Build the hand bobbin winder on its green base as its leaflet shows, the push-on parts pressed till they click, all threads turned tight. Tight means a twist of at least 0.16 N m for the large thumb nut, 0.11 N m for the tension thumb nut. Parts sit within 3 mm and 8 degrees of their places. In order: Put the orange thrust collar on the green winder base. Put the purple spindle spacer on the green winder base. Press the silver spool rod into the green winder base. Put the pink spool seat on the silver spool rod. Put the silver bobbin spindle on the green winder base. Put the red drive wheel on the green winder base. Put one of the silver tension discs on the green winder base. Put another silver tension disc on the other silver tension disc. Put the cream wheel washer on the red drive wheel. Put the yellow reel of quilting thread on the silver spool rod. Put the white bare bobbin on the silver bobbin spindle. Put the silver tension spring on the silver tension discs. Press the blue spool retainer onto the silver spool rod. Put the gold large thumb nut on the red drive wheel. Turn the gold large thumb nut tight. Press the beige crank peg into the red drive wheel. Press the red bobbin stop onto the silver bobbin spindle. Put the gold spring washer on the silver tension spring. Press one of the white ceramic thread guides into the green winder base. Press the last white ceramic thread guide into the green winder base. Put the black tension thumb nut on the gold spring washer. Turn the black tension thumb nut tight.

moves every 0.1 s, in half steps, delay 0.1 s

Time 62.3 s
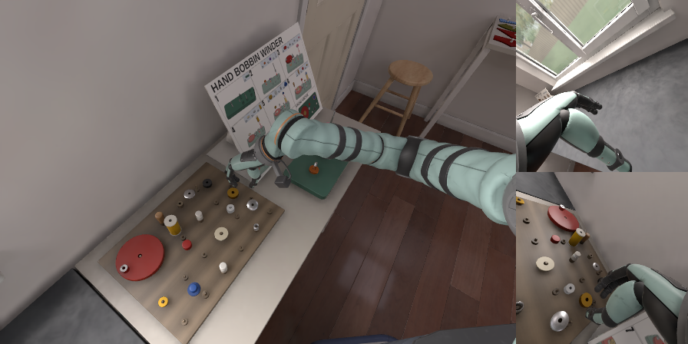C553 R493629335501600500403501524026t513520605i520559605m505559605e589605338 L472573170500600500600500507081t513510603i518411604m503410605e531590186

R414496439501506502500
R414494439501508502500
R414494439499510503500
R415496441499510503500
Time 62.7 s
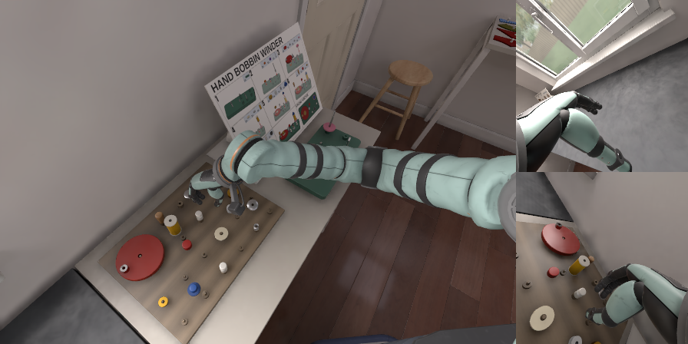C553 R474629321500600500405500530026t513520605i520559605m505559605e567607332 L472573170500600500600500507081t513510603i518411604m503410605e531590186

R417498442500512500500
R420500442500512500500
R423504443499512503500
R425510446499512503500
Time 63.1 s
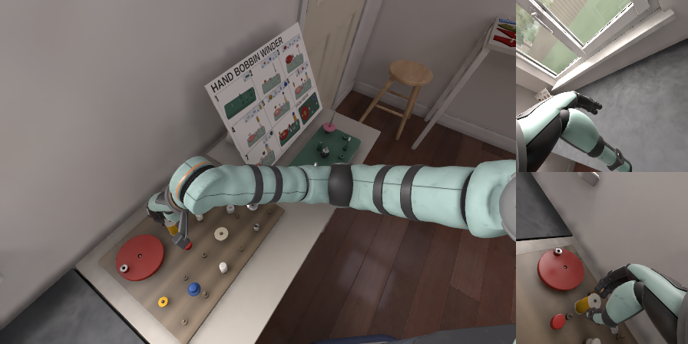C553 R455629309501600500408501539026t513520605i520559605m505559605e547607320 L472573170500600500600500507081t513510603i518411604m503410605e531590186

R431518450501512502500
R440524456501510502500
R459530469499506503500
R480532482
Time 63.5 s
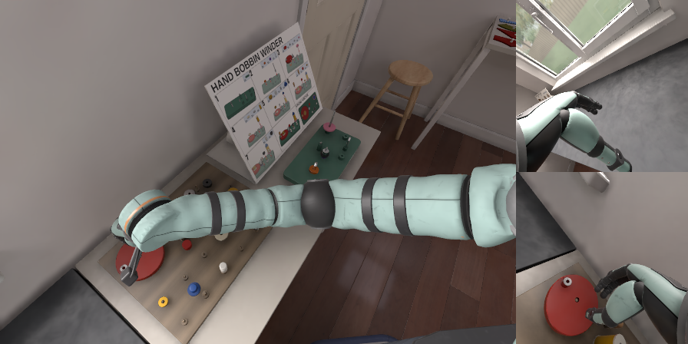C553 R440634298500600500411500546026t513520605i520559605m505559605e533603307 L472574170500600500600500507081t513510603i518411604m503410605e531590187

R495522491500502500500
hold
hold
hold
Rt500499500
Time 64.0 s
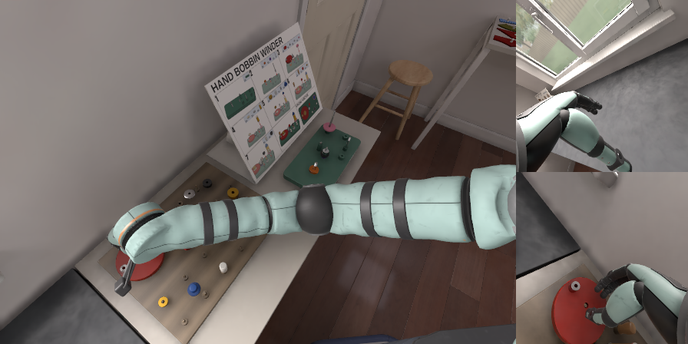C553 R438638297500600500412500548026t513520605i520559605m505559605e531603304 L472573170500600500600500507081t513510603i518411604m503410605e531590187

Rt500494501i500508501m500504501
Rt500477500i500526498m500518500
Rt499462494i499537493m500536495
Rt499460487i498538486m499540489
Rt499471485i498527486m498533486
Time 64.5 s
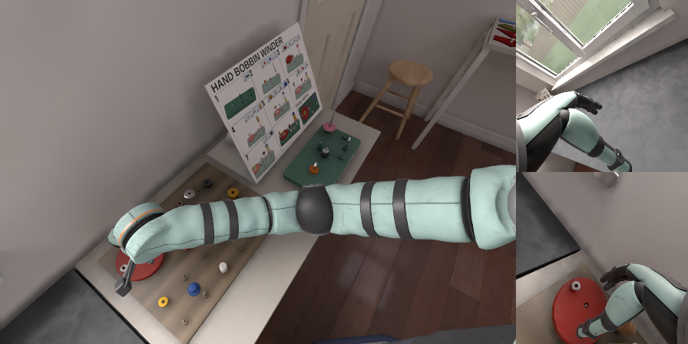C553 R438638297500600500412500548081t512491603i520590602m505585603e531603304 L472573170500600500600500507081t513510603i518411604m503410605e531590187

Rt501484488
hold
Rm500503498
R503498498t500502502i500497503m500498503
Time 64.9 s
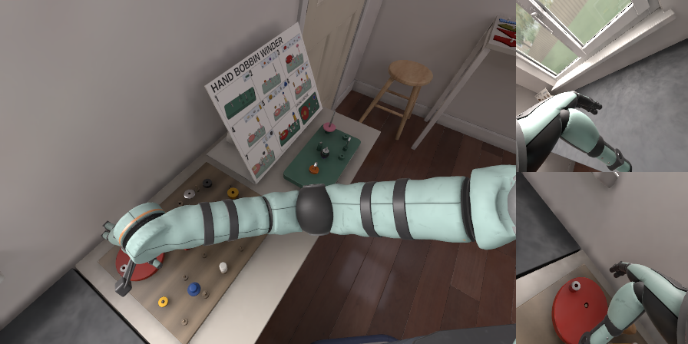C553 R438638297500600500412500548081t513469590i518610590m503610591e531603304 L472573170500600500600500507081t513510603i518411604m503410605e531590187

R503508498t500504504i500495504m500496504
R502518499t500504504i500494505m500495504
R502528499t500503503i500495504m500495504
R502534496i500497502
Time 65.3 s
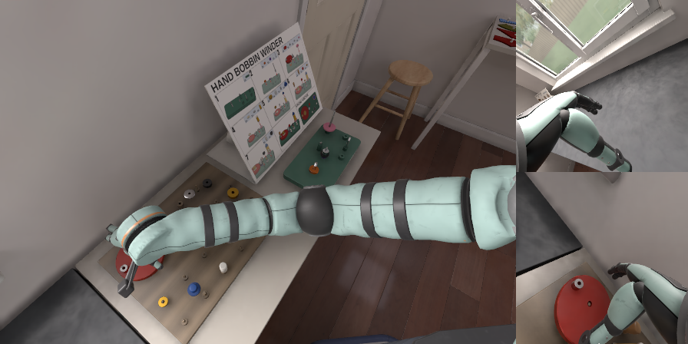C553 R438642297500600500412500548081t513473593i518605595m503606595e531603304 L472573170500600500600500507081t513510603i518411604m503410605e531590187

R503528498t500502501
R502518499t500502501m500499500
R502506499t500501500i500498501m500498500
Ri499500500m500499500
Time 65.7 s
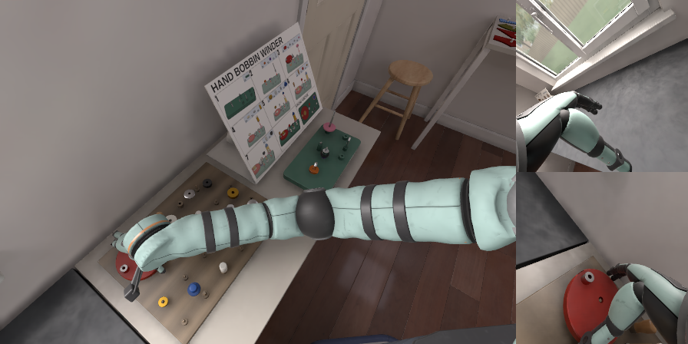C553 R438648297501600500412500548081t513475595i518602596m503603597e532604303 L472573170500600500600500507081t513510603i518411604m503410605e531590187

Rt500501501i500501500
Rt500501501i500501500m500501500
Ri500497502m500498502
Rt500504502i500493504m500495503
R503496498t500505503i500493504m500495503
Rm500495503
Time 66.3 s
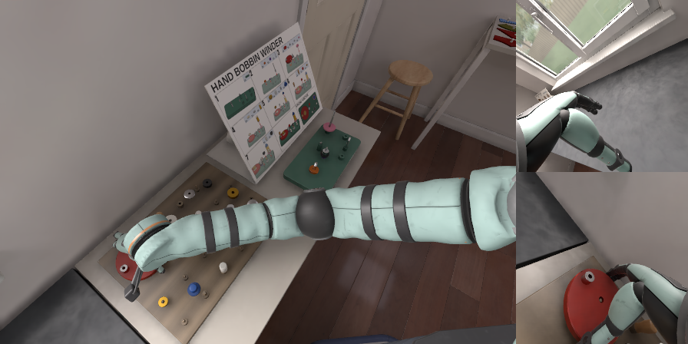C553 R438648297500600500412500548081t513478597i518598599m503599600e532604303 L472573170500600500600500507081t513510603i518411604m503410605e531590187

Ri500501500
Rt500502501i500501499
Ri500498501m500499500
Rt500504502i500493503m500497501
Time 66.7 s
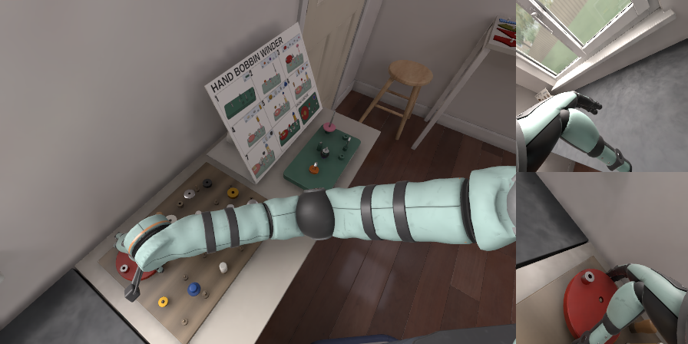C553 R438648297500600500412500548081t513482599i518597599m503597601e532604303 L472573170500600500600500507081t513510603i518411604m503410605e531590187

Rt500511504i500489504m500495501
Rt500515504i500488504m500493501
hold
Rt501516504i499488504m500493502
hold
Rt501514504
Rt500511504i499489504
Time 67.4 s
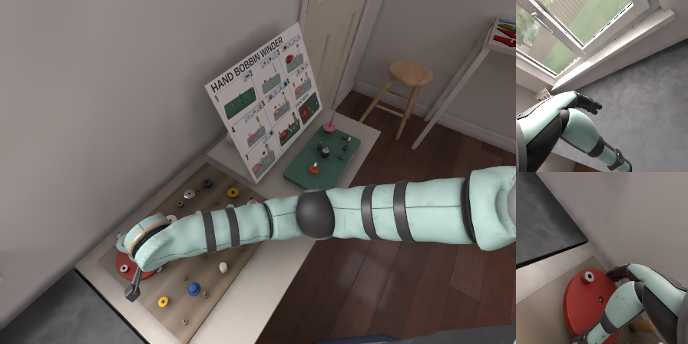C553 R438648297500600500412500548081t513485600i518595601m503595602e532604303 L472573170500600500600500507081t513510603i518411604m503410605e531590187

R502496499
R502490499t500515504i500488504
R503482498t500517504m501494501
R503476498
R503470498
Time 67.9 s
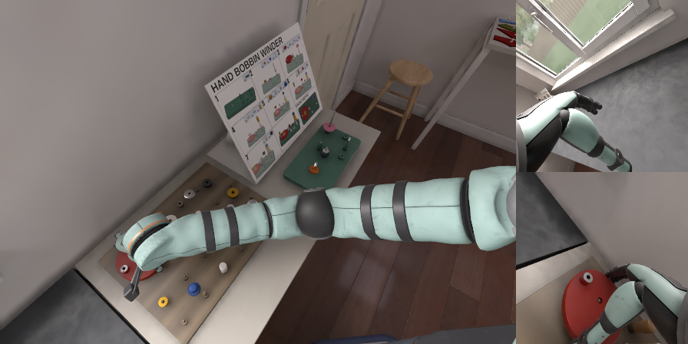C553 R438647297501600500412500548081t513484600i518594601m503594603e532604303 L472574170501600500600499507081t513510603i518411604m503410605e531590187

R504456500
R511444503
R530432512
R552426525e528508537
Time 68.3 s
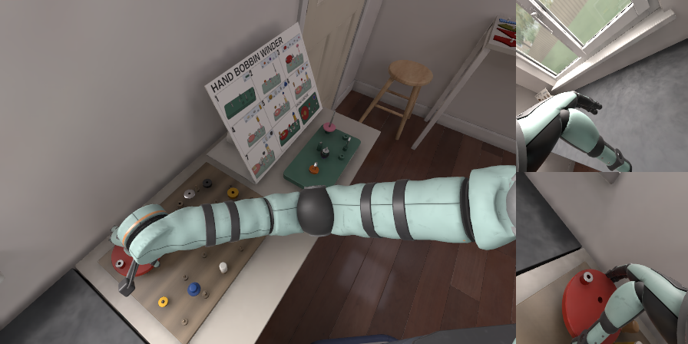C553 R439638297500600500412500548081t513484600i518595601m503595602e532604304 L472573170500600500600500507081t513510603i518411604m503410605e531590187

R570438538e543514547
R583456544500500500500
R590474547
R593488548
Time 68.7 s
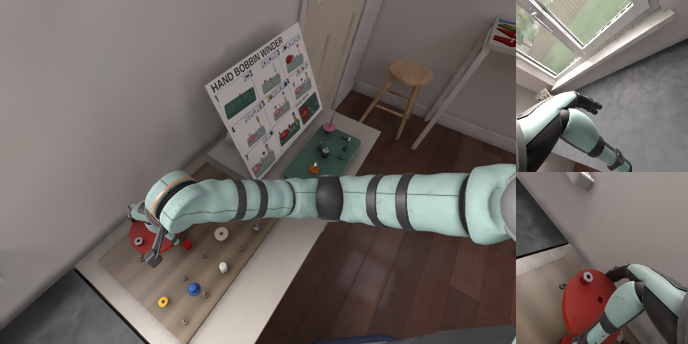C553 R453626306499600500412499548081t513485600i518595601m503595602e542608314 L472573170500600500600500507081t513510603i518411604m503410605e531590187

R593496548
R593500548
R593504548
R594506550499502498500
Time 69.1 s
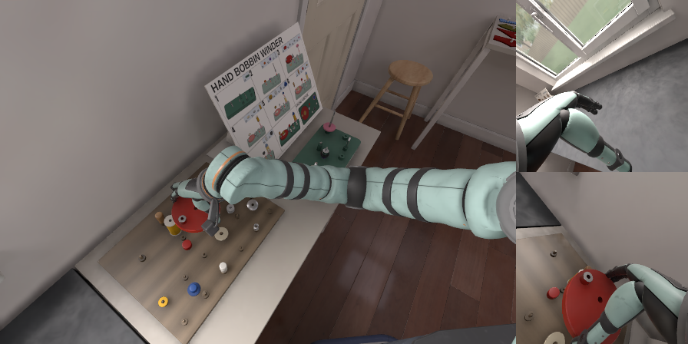C553 R473626317499600500412499547081t513485600i518595601m503595602e560612324 L472573170501600500600499507081t513510603i518411604m503410605e531590187

R594506550t499515504i498488504m501492502
R593506548
R593506548
R594506550
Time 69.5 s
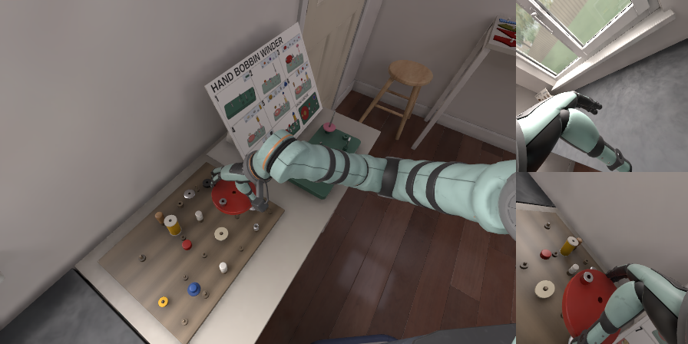C553 R493628329499600499412499548081t513484600i518595601m503595603e581613331 L472573170500600500600500507081t513510603i518411604m503410605e531590187

R594504550
R594504550
R592506551502502499500
R592506551
